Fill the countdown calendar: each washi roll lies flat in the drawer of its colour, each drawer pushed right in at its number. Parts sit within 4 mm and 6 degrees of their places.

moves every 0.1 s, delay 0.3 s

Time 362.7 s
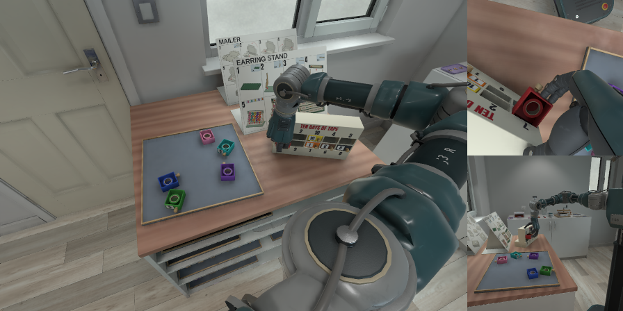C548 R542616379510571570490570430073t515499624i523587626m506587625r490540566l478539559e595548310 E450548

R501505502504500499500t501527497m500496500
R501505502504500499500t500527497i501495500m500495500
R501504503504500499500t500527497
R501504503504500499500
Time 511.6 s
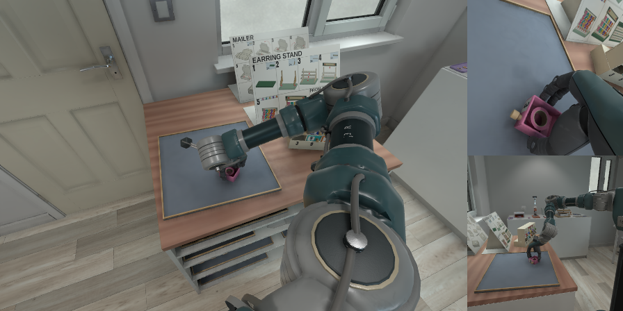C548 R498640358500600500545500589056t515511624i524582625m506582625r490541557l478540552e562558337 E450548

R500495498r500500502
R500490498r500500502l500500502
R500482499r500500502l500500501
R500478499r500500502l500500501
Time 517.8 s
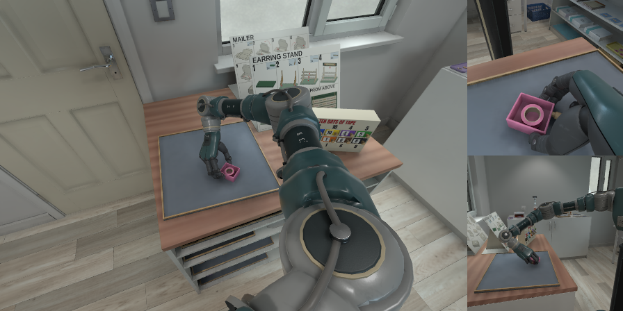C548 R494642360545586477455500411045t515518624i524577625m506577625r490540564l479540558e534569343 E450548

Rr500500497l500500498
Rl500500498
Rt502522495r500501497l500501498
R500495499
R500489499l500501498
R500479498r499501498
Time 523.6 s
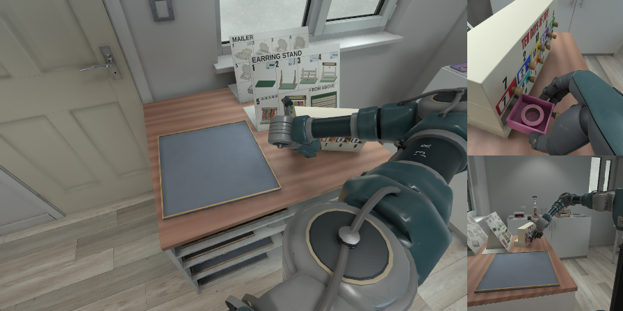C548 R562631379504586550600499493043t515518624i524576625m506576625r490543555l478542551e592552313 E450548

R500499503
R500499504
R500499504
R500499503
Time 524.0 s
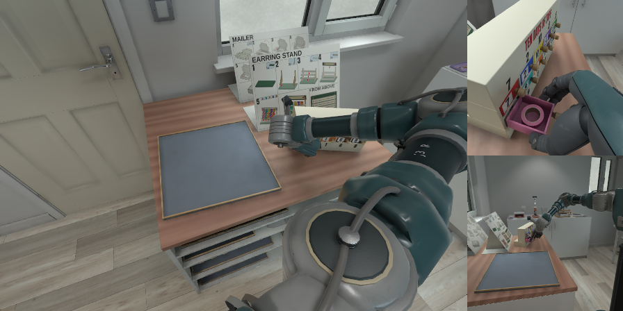C548 R562631380503586551600500494043t515518624i524576625m506576625r490543555l478542551e592552313 E450548

hold
hold
Rm501489497
Rt503516497i499492499m501492498
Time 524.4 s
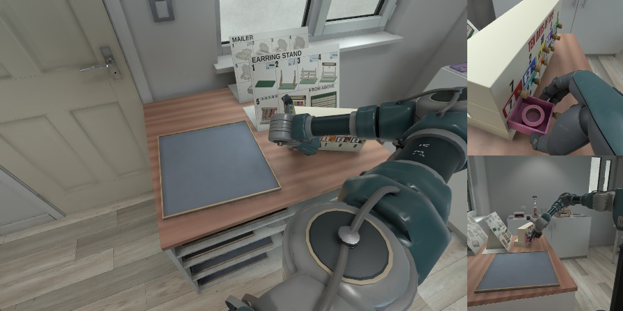C548 R562631381503586550600500494043t513518624i523576625m506576625r490543555l478542551e591552314 E450548

Rt501505500i500497500m500497500
Rt500499500i500501500m499500500
Rt500499500i500501500m499501500
Rt500499500i500502500m500502500
Rt500498500i500502500m500503500
Rt501495500i500505500m500505500r500499501l500499501
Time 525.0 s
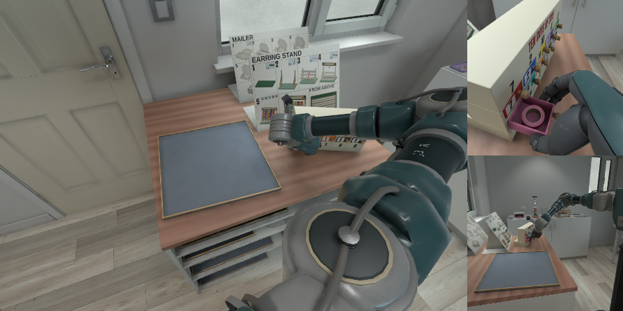C548 R562631381503586550600500494046t513516624i523577625m506577625r490543555l478542551e591552314 E450548

Rt501496500i500504500r500499502
Rt502498500i500502500m501501500r500498506l501498505
Rr500499504l501499503
R499498499r500499506l501499505
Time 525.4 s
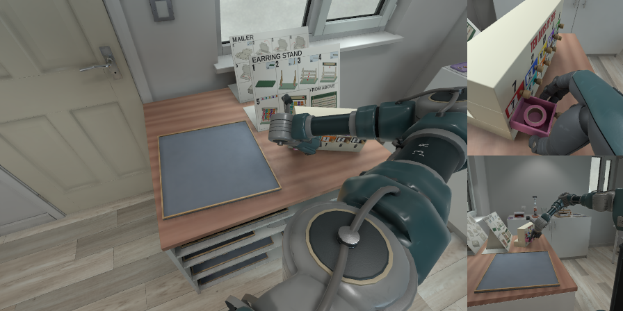C548 R562631382503586551600500494054t513513624i523581625m505582625r490543556l478542551e591552314 E450548

R500494499r500499505l501499504
R500488498500501501500l500499504
R503486498499503503500r500500502l500500502
R505488497497506505500r500500501
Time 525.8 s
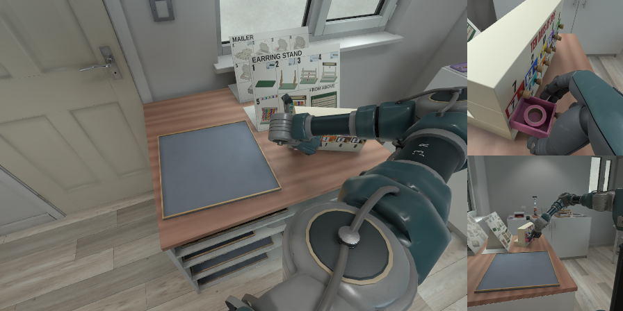C548 R562630382503586551600500494055t515512624i523582625m506582625r490541563l479540556e591552314 E450548

R509493496496510508500
R510498496495513511500e507504492
R511500496495514511500e506505492
R511502496496512510500
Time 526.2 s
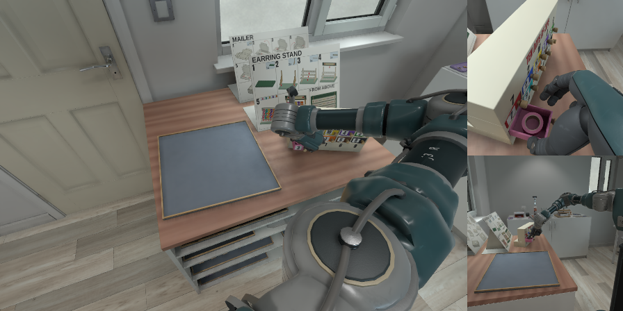C548 R563626381502588548599505488055t515512624i523582625m506582625r490540566l478539559e593551311 E450548

R509505498497508507500
R507508501
R504511503
R504511503
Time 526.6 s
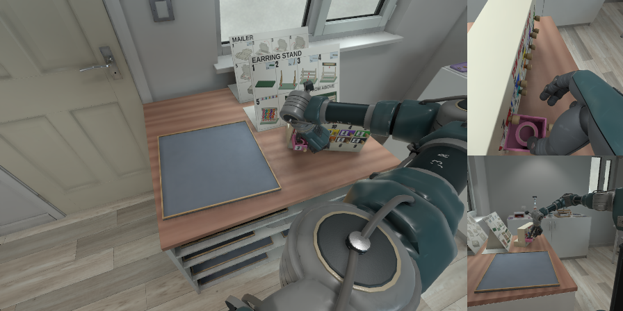C548 R568626379497590543593518469055t515512624i523582625m506582625r490540566l478539559e596553308 E450548

R503508504
R502505504
R500502504
R500500504
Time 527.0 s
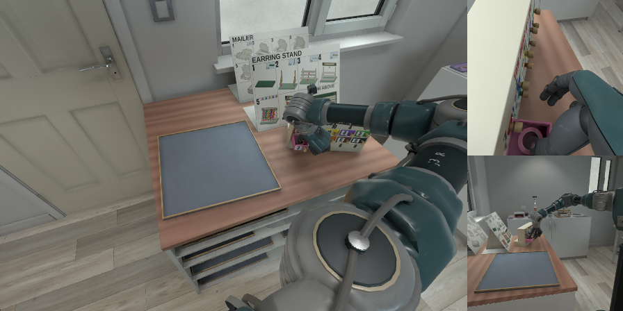C548 R570631381496591542593519468055t515512624i523582625m506582625r490540566l478539559e595553309 E450548

R500498502
R499497499
R497491495
R493485492
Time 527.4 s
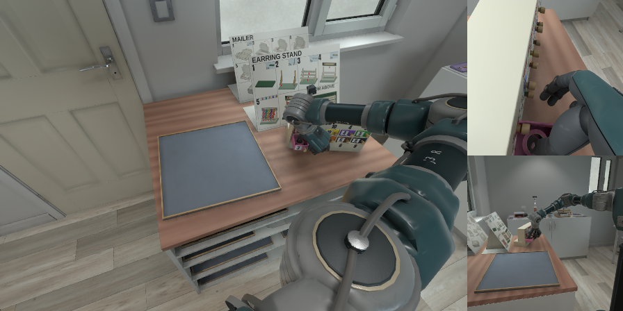C548 R570632383496591542593519468055t515512624i523582625m506582625r490540566l478539559e594553310 E450548

R487484489502498497500
R481488487505494494500
R475494486507491491500e498501504
R472497486509490490500
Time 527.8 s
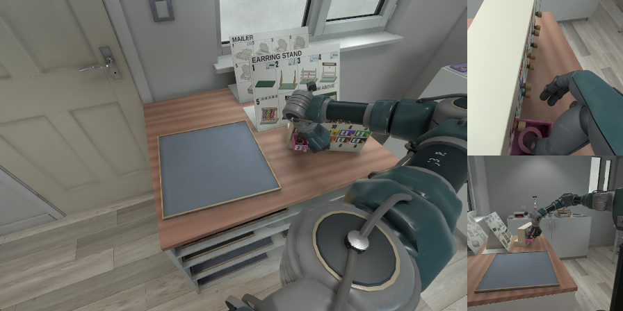C548 R569628381496591542593519468055t515512624i523582625m506582625r490540566l478539559e595553309 E450548

R471499486509489489500
R474499486508490490500
R480499489506492492500
R488499492504495495500
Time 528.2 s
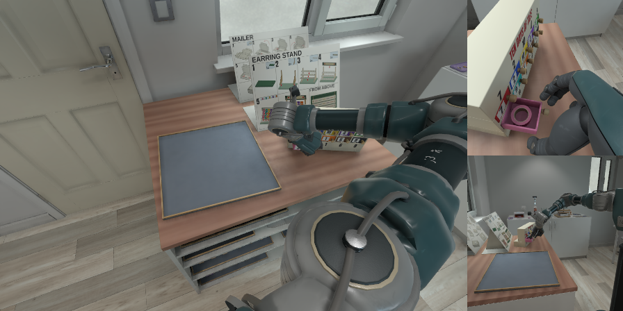C548 R559625376502586552598509482055t515512624i523582625m506582625r490540566l478539559e594552311 E450548

R494500496
hold
hold
hold
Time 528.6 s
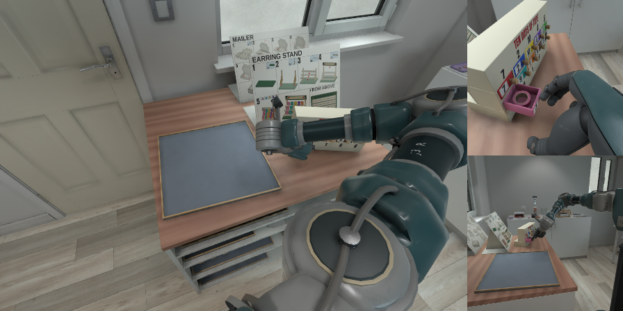C548 R552625372504581558600500493055t515512624i523582625m506582625r490540566l478539559e590552315 E450548

R500497500499503501500t500494500i500505500m500506500
R501494501498506503500t500489500i500511500m500511500
R501491502496510506500t500484500i500515500m500515500
R502489503495513509500t500486500m500513500
R502488504495515511500i500507500
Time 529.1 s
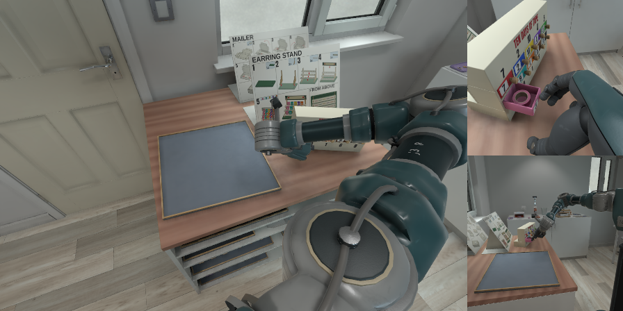C548 R552624373505581558600500491058t515511624i523584625m506583625r490540566l478539559e590552316 E450548

R502488503495515511500
R502488503496515511500
R503488503497515511500
R503489504498515511500
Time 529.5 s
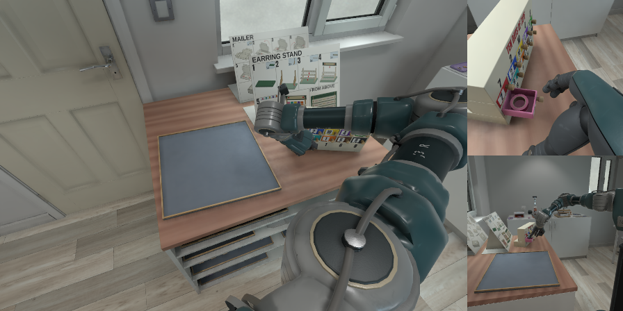C548 R552621374505585552596511473092t515493624i523599626m507600626r490540566l478539559e590553315 E450548

R503489504499515511500
R503490504500515511500
R504490504501515511500
R504490504502516511500
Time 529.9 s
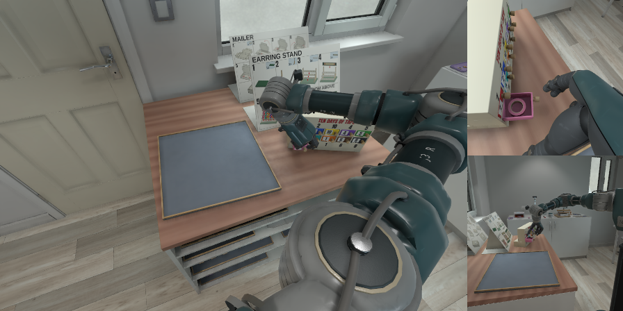C548 R553616376501588547585524453093t515492624i523601626m506601626r490540566l478539559e591553314 E450548

R503491504502516511500
R503492505503515511500
R504494505504515510500
R505495505505516510500
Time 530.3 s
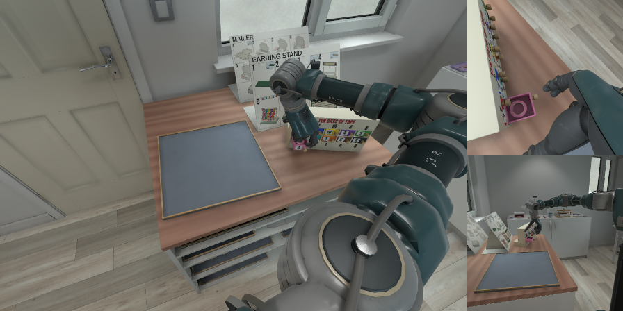C548 R555612378498588547567536435093t515492624i523601626m506601626r490540566l478539559e592554313 E450548

R505497506505516510500e503511494
R505499506506515509500e503512495
R504501506506515509500
R504503505506516508500
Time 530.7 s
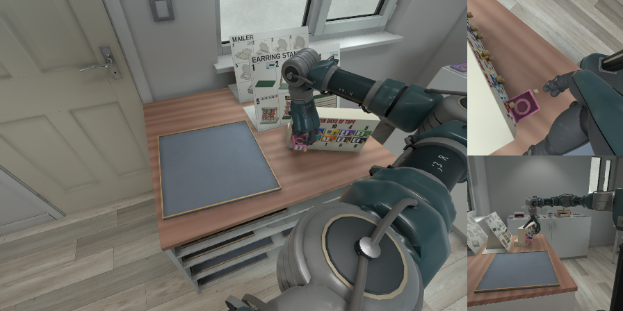C548 R556609381496585553544549425093t515492624i523601626m506601626r490540566l478539559e594554310 E450548

R503505505507516508500
R502506504508515507500
R502506503507514506500
R502504502505511505500
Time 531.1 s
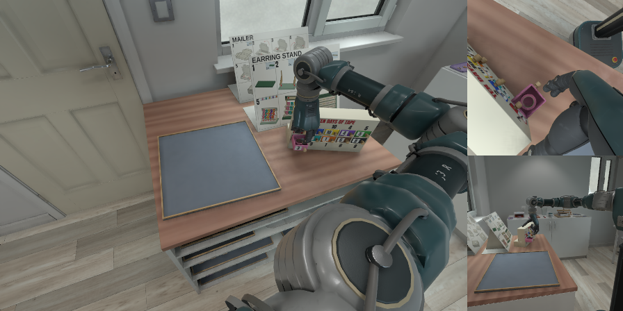C548 R558610384498580560519559422093t515492624i523601626m506601626r490540566l478539559e596558308 E450548

R501503501504507503500
hold
R500500499501501500500
hold
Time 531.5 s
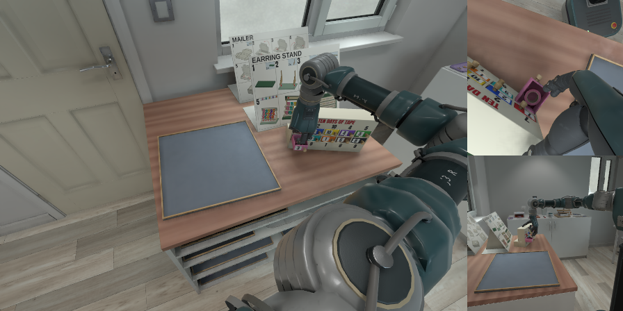C548 R560612386504574567498567426093t515492624i523601626m506601626r490540566l478539559e598559305 E450548

hold
R499503499
R498506498e499504501
R498508495
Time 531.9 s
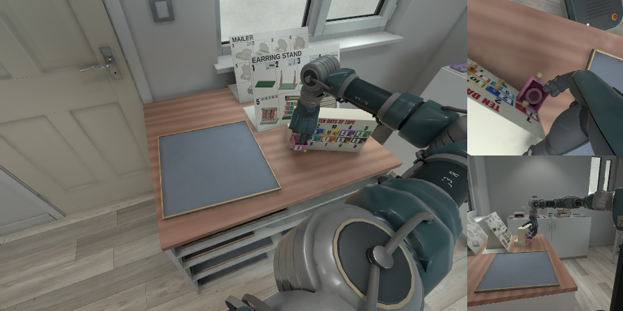C548 R560613387506572569495569428093t515492624i523601626m506601626r490540566l478539559e598560304 E450548

R499508492
R499508491502500500500
R499509492503500500500
R499511493505500500500t501505501
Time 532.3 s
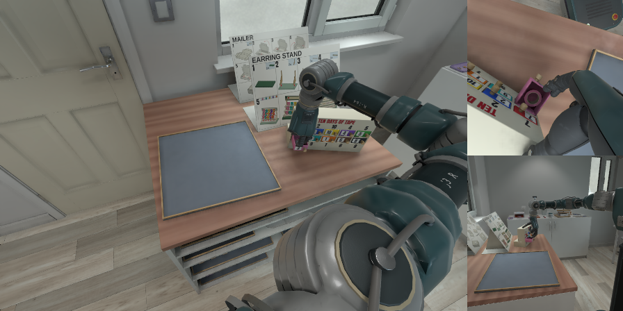C548 R560615386506572569495569428094t515492624i523601626m506601626r490540566l478539559e598561304 E450548

R500512494507500499500t500508502
R499511495507500499500t501513504
R499508497506500500500t501517505
R500505499503500500500t500520506
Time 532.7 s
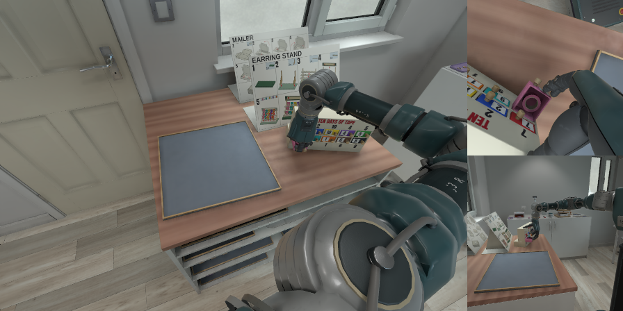C548 R559619384506568573495574432096t515482621i523601626m506601626r490540566l478539559e600561300 E450548

R501503501502500500500t500523507
R501502502502500499500t500526507
R501502502503500499500t500527506
R501503503503500499500t500528505
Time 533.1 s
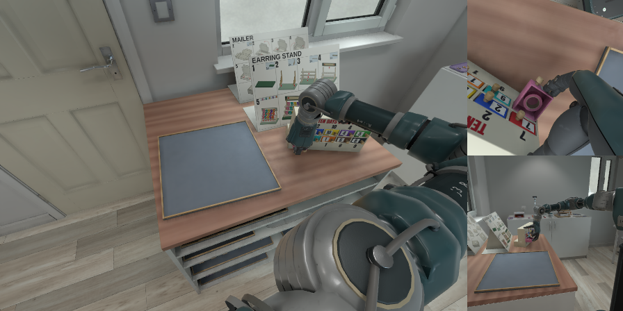C548 R559620384506561579496579439096t515481620i523601625m506602625r490540566l478539559e602561298 E450548

R501503503503500500500t500528505i501496501m500496501
R501503503504500499500t500529505
R501504503504500499500t499529504i502495501m501495500
R501504503504500499500t499529504i502494501m501495500
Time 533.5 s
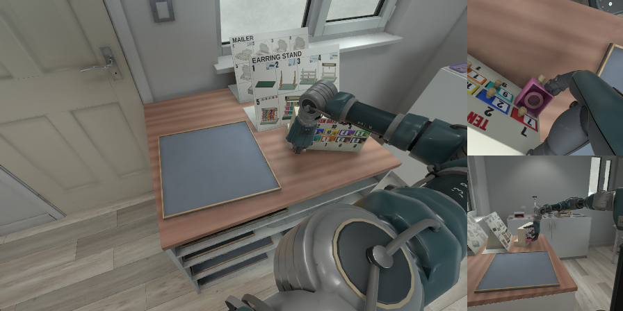C548 R559620386506557582496582443096t516486622i523604625m506604625r490540566l478539559e602562297 E450548

R501503503504500498500m501495500e500503499
R501504503504500498500t499528503m501495501
R501504503504500499500t498527503i501495501
hold
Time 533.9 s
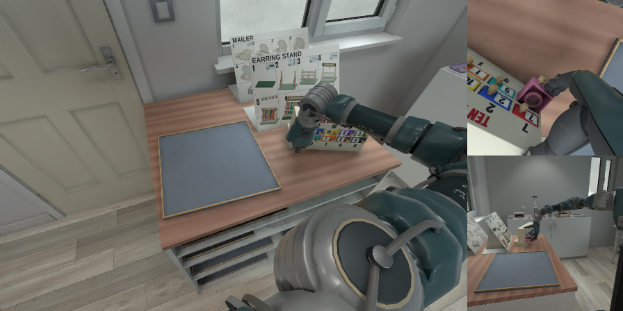C548 R560619387506552585496585448096t516490623i523602625m506602625r490540566l478539559e603562296 E450548

Rt498526503
hold
Rt498525503i501496501
Rt497524503i501497502
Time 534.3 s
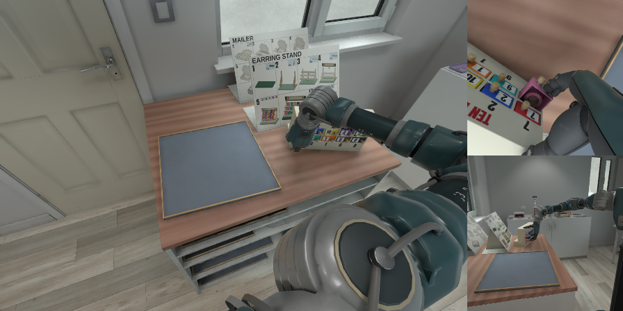C548 R560619388506548587496588452094t516492624i524600625m506601625r490540566l478539559e603563295 E450548

Rt497523503
hold
Rm500496501
R499502499497500499500
R499499498495500499500i501498500
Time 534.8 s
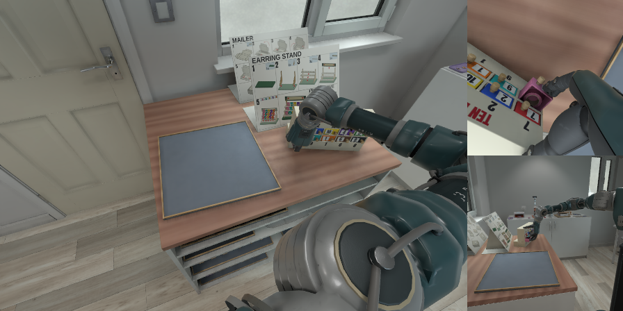C548 R560619388506548587496588452094t515492624i524601626m507601625r490540566l478539559e603563295 E450548

R499497498494499499500
R499495498494499500500i500499499m500499500
R499494499494500500500t498520502i499501499m500503499
R499494500494500500500t499505501i499499499m500498499
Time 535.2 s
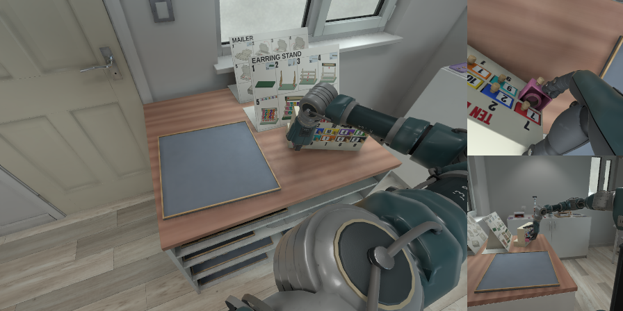C548 R560618387507551585496586449090t515494625i525599626m506598626r490540566l478539559e602563296 E450548

R500494503494499500500t501501500i499499500m500499499
R500494505494499500500t501501500i500497501m500497500r500500499l500500499
R500497504t501502500i500497501m500497500r500500498l500500498
R499501500498500500500t500503500i500497500m500497500r500500498
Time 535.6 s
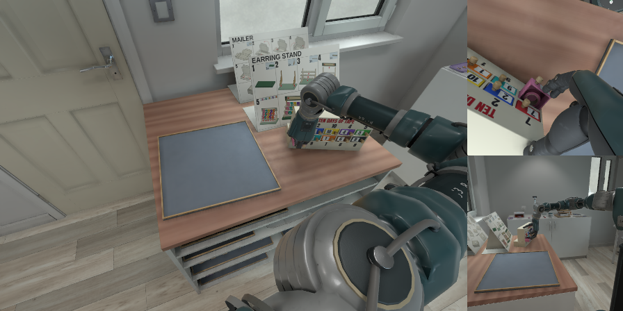C548 R560616387506558581496581442082t514500626i524597625m506597625r490540566l478539559e602562297 E450548

R500506495t500504500i500497500m500497500r500500498l501500498
R500509493501500500500t500503500
R500511493503500499500e503506493
R500513493505500499500m500499500r500501499e503504493
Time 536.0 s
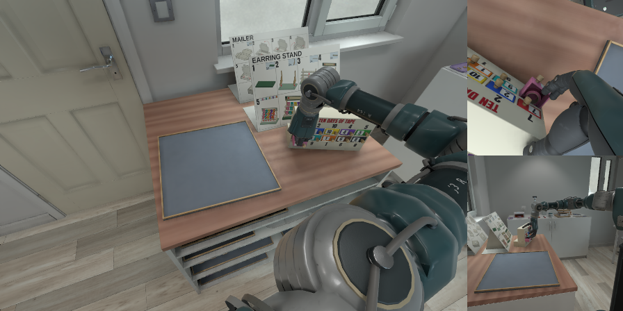C548 R560615388505562578496579438079t515500626i524594626m506594625r490540564l478539557e600561300 E450548

R499514494507500499500e504503491
R500514495507500499500l500501499
R500509497505500500500r500500499
R500506500503500500500i500501500
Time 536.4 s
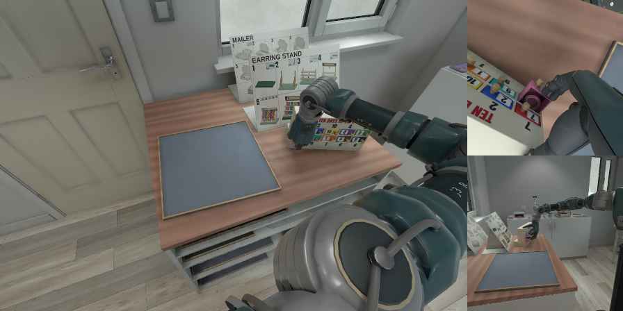C548 R560619387506557582497582443089t515489623i524592626m506592625r490541562l479539556e602562298 E450548

R501505502503500500500t500520504
R501504503504500499500t500519504r500500499
R501504503505500499500t500520504
R501504504506500499500i500499500
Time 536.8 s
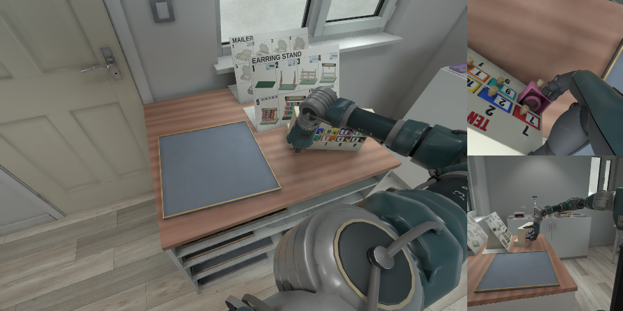C548 R560621387506550586497586450093t515485622i524593626m506593625r490541562l479540556e603563296 E450548

R501504504506500499500t500518504
R500504505506500499500t500517503
R500503506507500499500m500497501
R501503506508500499500i500498500m500498501
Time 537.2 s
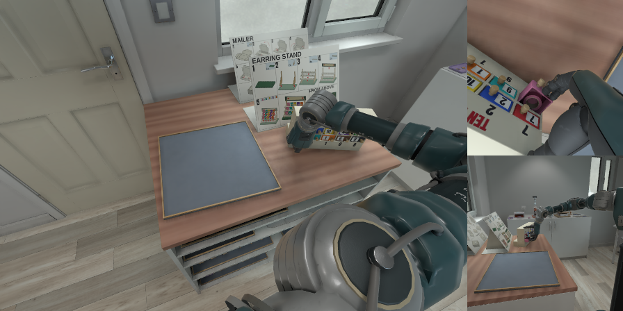C548 R560621388506545589497589455092t515488622i523594626m506594624r490541561l479540555e603563295 E450548

R501504505507500499500
R500503504506500499500l500500499
Rt500510502i501503500m501502501r500499505l500499504
Rt500511502i501504500m501503501
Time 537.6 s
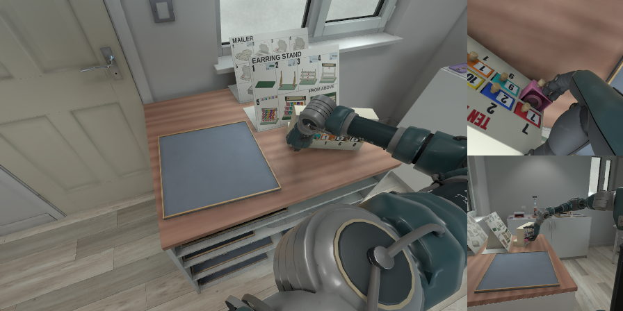C548 R560620389506538592498592462088t515490623i523593626m506593625r490541561l479540555e604563293 E450548

Rt500513502i501504500
Rt500514502
R500502500t500515502i501502500m500501500
R500502499499500500500t500516501i500502499
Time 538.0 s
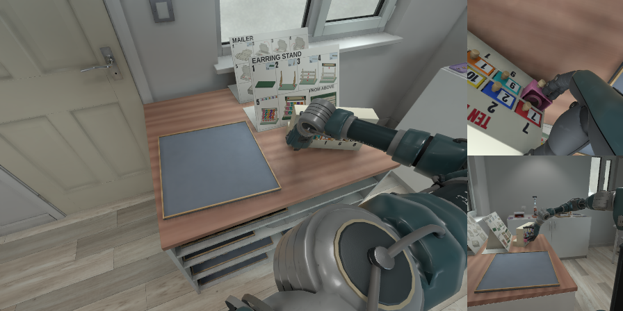C548 R560620390506535594498594465090t515491623i524595626m507596626r490540565l479539559e604564293 E450548

R500500499497500500500t500517501i500501499m500500499
R500498498495500500500t500517501m500499499
R500497497493500500500t501517501i500499500m500499500
R500495497492501500500
R499493496491501501500t501512501i500501500m500502500
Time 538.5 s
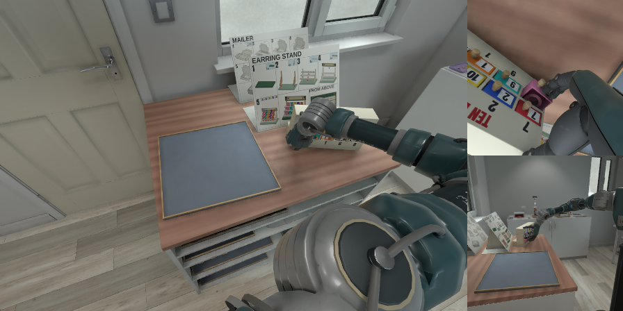C548 R560620390506535593498594465088t515494624i524597625m507597625r490540566l479539559e604564292 E450548

R499491493487500501500t501507502i500503500m500504500e496499509
R499488491484500501500t501502502
R497485490482500501500t500493501
R497484490482499501500t500489499
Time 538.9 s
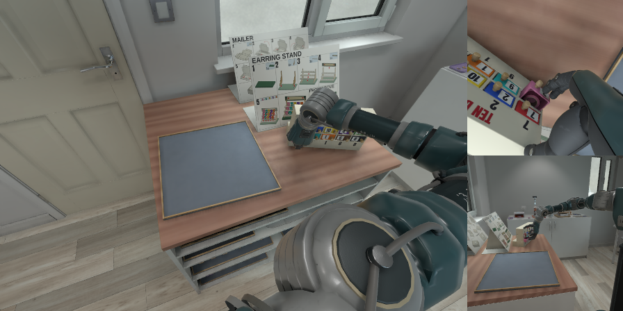C548 R560618388506545589497590456078t515503624i524597625m507596625r490540566l479539559e603562294 E450548

R498481497487496501500t500491498
R501479504492492500500t500497499i500495501m500497500
R502479508497487500500t500506499i500489500m500491500
R503480508499484500500t500511500i500487500m500488500e497502505
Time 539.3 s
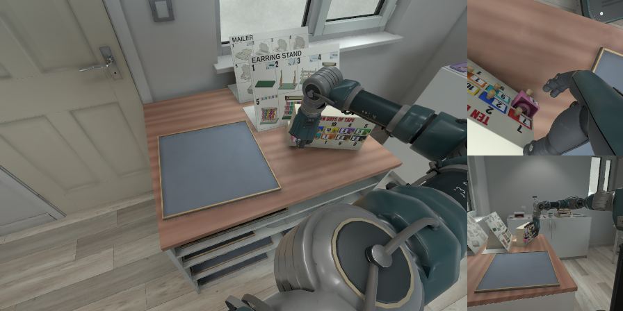C548 R560613384505565576497576435084t515500626i524599625m507600625r490540566l479539559e601560298 E450548

R503483505500482500500t500510500i500489500m500488500
R502486502499482500500t500511500i500488500m500488500
R502488500498482500500t500511500i500489500m500488500
R502487500498482500500t500510500i500495500m500495500
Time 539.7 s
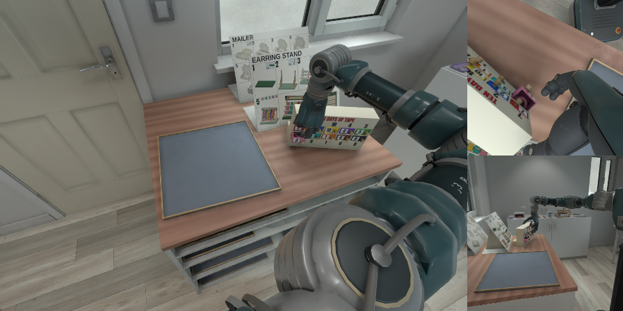C548 R560604386492571570508571430072t515503625i524589625m507591625r490540566l479539559e600559301 E450548

R502487500498481500500t500502500i500496500m500495500
R502488500498482500500t500503500i500498500
R501489500498483500500i500498500e497501505
R502490500498484500500t500512498i499494499m500494498r500501498l500500498e497501505
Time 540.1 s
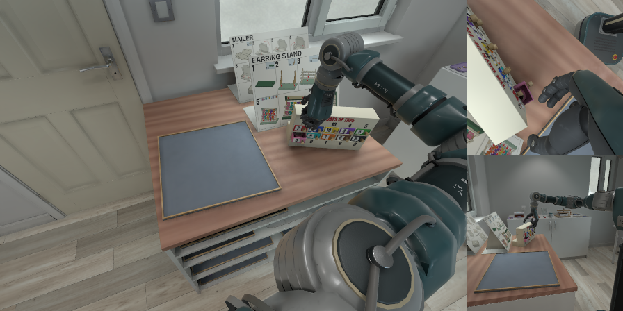C548 R561599387474572564526569433046t515516625i524576625m507578625r490540566l479539559e600559301 E450548

R501492500499488500500t500502500i500499500m500499500r499500500l501500500e497501505
R500495500499493500500i500501500r500500501l500500501
R499497500500497500500t500495501
Rm500501500
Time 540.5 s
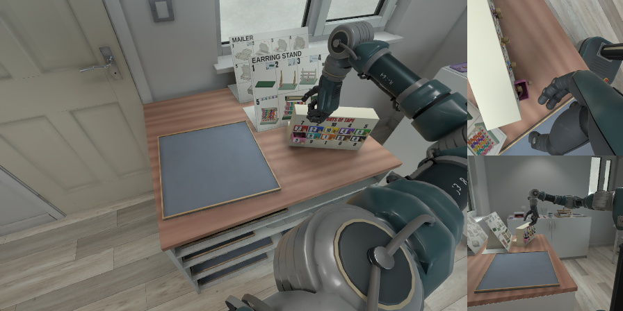C548 R561595387459574553542567439038t515521624i524573625m507573625r490540565l478539559e599559302 E450548

Rt500499500i500501500
hold
B499499500
B495493500
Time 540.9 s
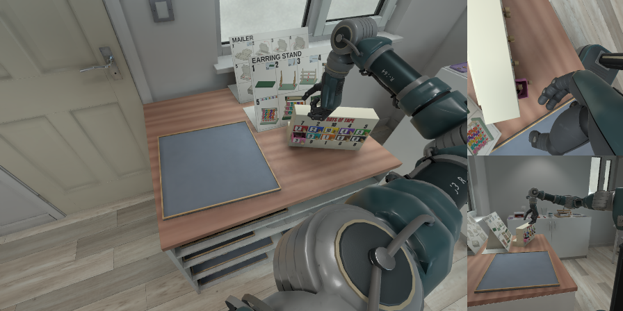C548 R561593387455574549546567442040t515519625i524574625m507574625r490540566l478539560e598559303 E450548

B488484500
B481473500
B476466500
B473462500
B474463500
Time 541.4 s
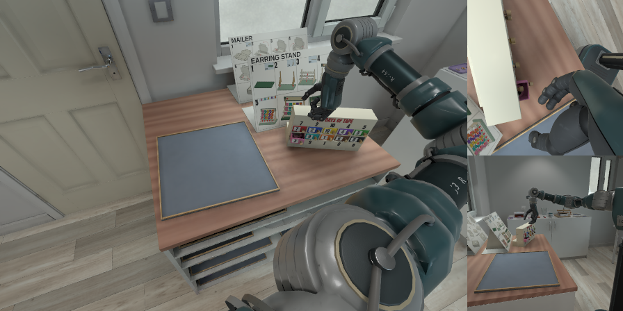C548 R562593387455575550546567442040t515519625i524574625m507574625r490540566l478539560e600559304 E450548

B477468500
B483477500
B491488500
hold
